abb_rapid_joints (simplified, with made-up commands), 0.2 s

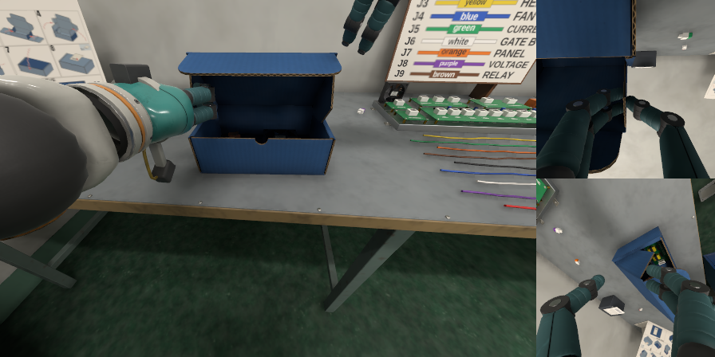R joints 102 67 -78 114 86 -70 -76, 499 -132 1016, 34 16 -93, -81 54 -20, 58, tips 0 -38 145, 12 36 147, -12 37 147. L joints 50 49 -72 131 -32 -85 -4, 487 119 931, 98 -7 -17, 8 99 7, 0, tips 0 7 143, 12 -9 145, -12 -8 145. Torso joints 467. Base. Head 0 42. Camera 191 0 1023, 74 0 -67, 0 -100 0
T_ROB_R: MoveAbsJ [102.2,67.1,-78.2,114.4,85.6,-69.7,-75.6], v10, fine, tool0;
T_ROB_R: g_MoveTo 57.5;
T_ROB_R: Set_thumb [0.0,-38.1,145.2];
T_ROB_R: Set_index [11.5,36.5,146.8];
T_ROB_R: Set_middle [-11.5,36.6,146.5];
T_ROB_L: MoveAbsJ [50.1,49.1,-72.3,130.6,-31.6,-84.8,-4.1], v10, fine, tool0;
T_ROB_L: g_MoveTo 0.0;
T_ROB_L: Set_thumb [0.0,6.9,143.5];
T_ROB_L: Set_index [11.5,-8.9,145.1];
T_ROB_L: Set_middle [-11.5,-7.6,145.3];
Set_torso [467.4];
Set_base [0.0,0.0,0.0];
Set_head [0.0,42.0];

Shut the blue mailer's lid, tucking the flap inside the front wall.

T_ROB_R: MoveAbsJ [104.0,59.5,-77.8,101.2,100.5,-75.6,-96.8], v300, fine, tool0;
T_ROB_R: g_MoveTo 64.5;
T_ROB_R: Set_thumb [0.0,-42.1,145.2];
T_ROB_R: Set_index [11.5,40.5,146.8];
T_ROB_R: Set_middle [-11.5,40.6,146.5];
T_ROB_L: MoveAbsJ [50.0,49.0,-72.4,130.3,-31.7,-84.7,-3.9], v10, fine, tool0;
T_ROB_L: Set_thumb [0.0,-4.8,137.6];
T_ROB_L: Set_index [11.5,-1.7,142.4];
T_ROB_L: Set_middle [-11.5,0.1,141.9];
Set_head [0.1,42.0];
